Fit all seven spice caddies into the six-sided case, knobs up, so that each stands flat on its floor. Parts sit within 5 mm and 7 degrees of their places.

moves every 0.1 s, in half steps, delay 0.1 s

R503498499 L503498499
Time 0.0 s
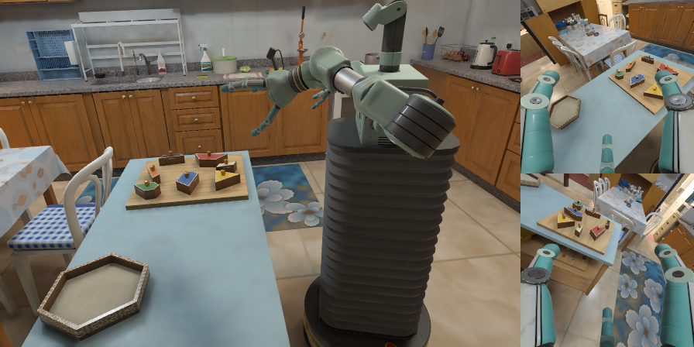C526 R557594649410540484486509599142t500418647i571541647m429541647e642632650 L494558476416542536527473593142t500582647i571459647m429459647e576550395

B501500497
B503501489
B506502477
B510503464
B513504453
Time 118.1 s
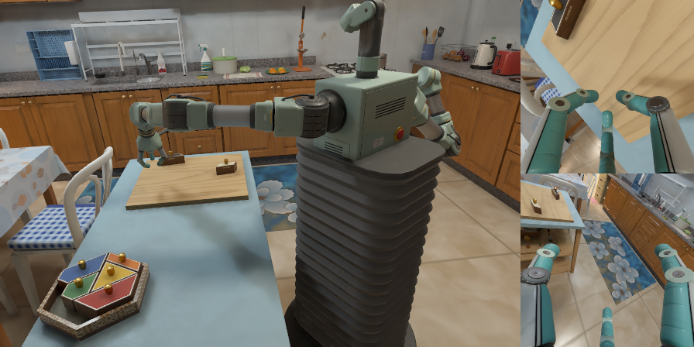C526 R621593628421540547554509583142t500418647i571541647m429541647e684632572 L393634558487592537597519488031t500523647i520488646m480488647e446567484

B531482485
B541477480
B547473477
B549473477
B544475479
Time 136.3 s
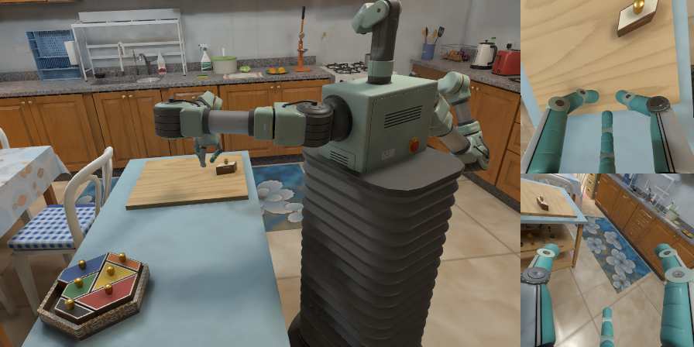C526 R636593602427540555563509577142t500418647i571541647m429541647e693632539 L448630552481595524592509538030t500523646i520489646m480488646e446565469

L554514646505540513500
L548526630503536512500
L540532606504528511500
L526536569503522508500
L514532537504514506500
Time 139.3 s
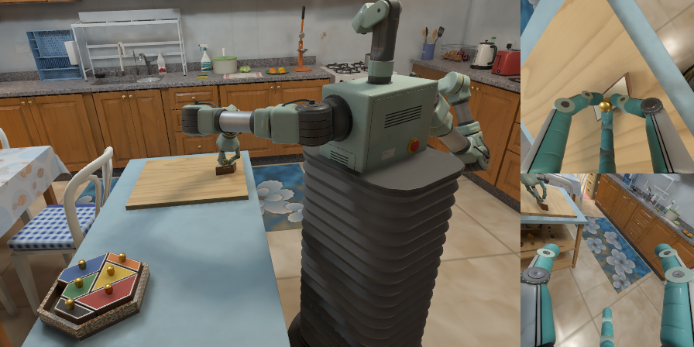C526 R636594602427540555563509577142t500418647i571541647m429541647e693632539 L461648586480592533598520505013t500514644i513492645m487493645e454576500

L500484496i485508491
L499462497
L500438500t500494497i491505495m509505495
L501420498
L502414496t500493497i490505495m510506495
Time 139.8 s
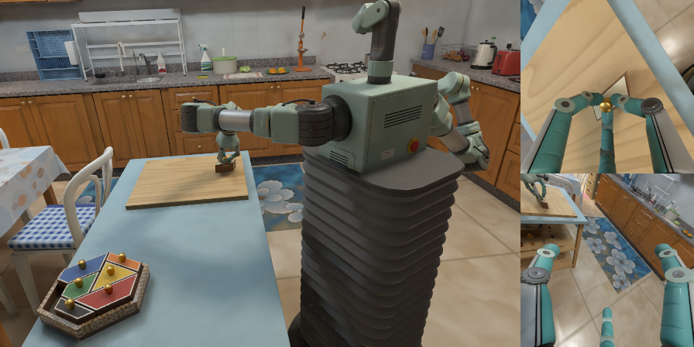C526 R636594602427540555563509577142t500418647i571541647m429541647e693632539 L461643586480592533598520505013t500514645i513493644m487493645e454573500

L500424496t500491496i488506494m512507493
L499442497t500490495i486507493m514508492
L501464498t500489494i486507492m515508491
L501480498
L501490498
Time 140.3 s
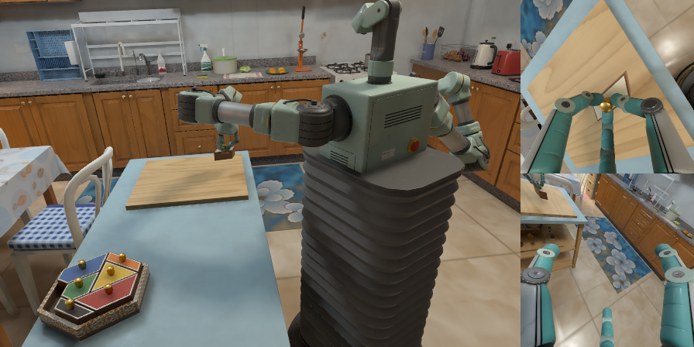C526 R636594602427540555563509577142t500418647i571541647m429541647e693632539 L461630586480592533598520505013t500514645i513493645m487493645e454565499

hold
hold
hold
L495488487500498500500
L488480473498496499500
L475474445497490497500
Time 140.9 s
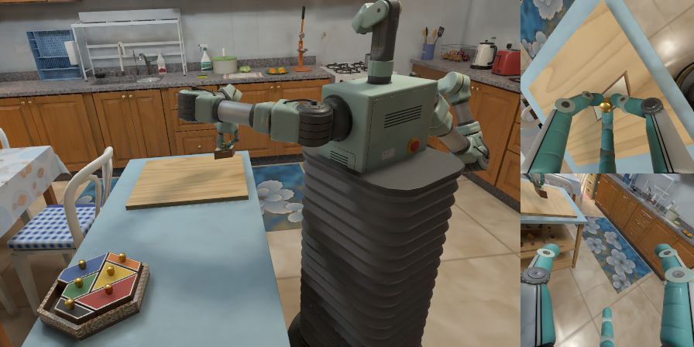C526 R636594602427540555563509577142t500418647i571541647m429541647e693632539 L461629586480592533598520505013t500514645i513493645m487493645e454564499

L463476417497486497500
L449482386495480496500
L440486367495476498500
L434492356493472497500
L432494350492470494500
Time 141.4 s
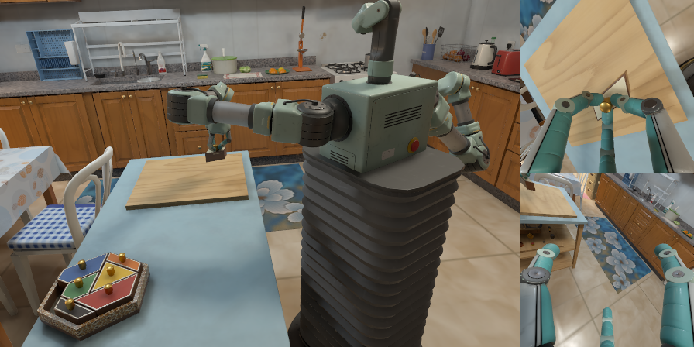C526 R636594602427540555563509577142t500418647i571541647m429541647e693632539 L451625565478593528597518517013t500514645i513493644m487493645e448561478

L432496350492468494500
L432496350492468494500
L434496351494468495500
L435498349495466496500
L435496349498466499500
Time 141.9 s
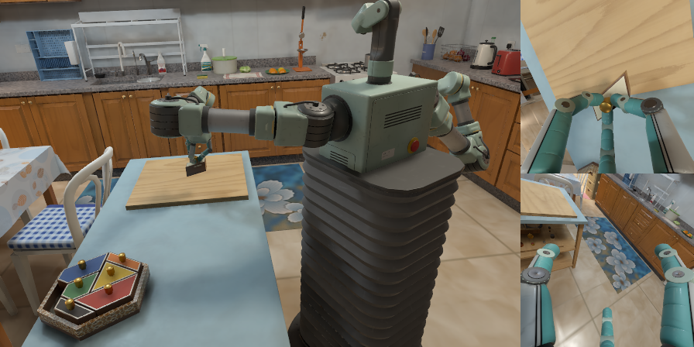C526 R636593601427540555563509577142t500418647i571541647m429541647e693632539 L437624534477595518591515538013t500514645i512493644m487493645e447562451

L433498348500464500500
L432498350500464500500
L434498351500464500500
L434496351497464501500
L434496351497464501500
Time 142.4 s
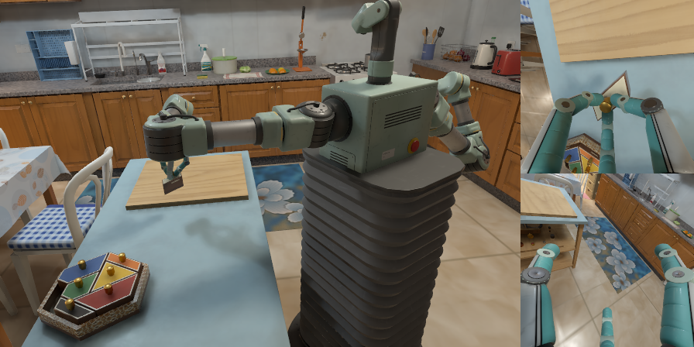C526 R636593601427540555563509577142t500418647i571541647m429541647e693632539 L424624506474596513580514558013t500514645i512493644m487493645e452566429

L434496351498464499500
L434498351500464500500
L434498351500464500500e546526433
L434496351499464502500e543526440
L434496351499466502500e534522454
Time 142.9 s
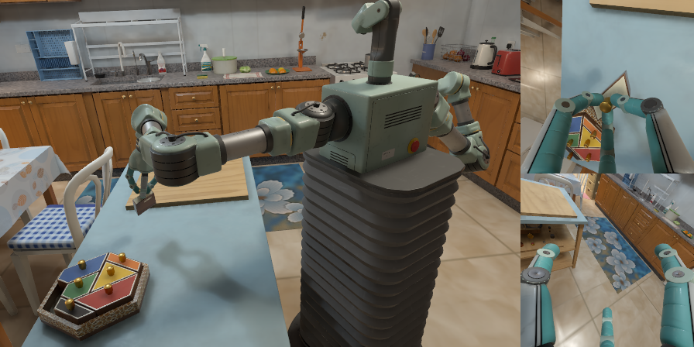C526 R635593601427540555563509577142t500418647i571541647m429541647e693632539 L409624475472596505563514576013t500514645i512493644m487493645e461571411

L434496351499466502500e531518461
L435498349497466501500e524512471
L435496349497466501500e518508480
L434496351499468502500e509504489
L434498351499470502500e501500498
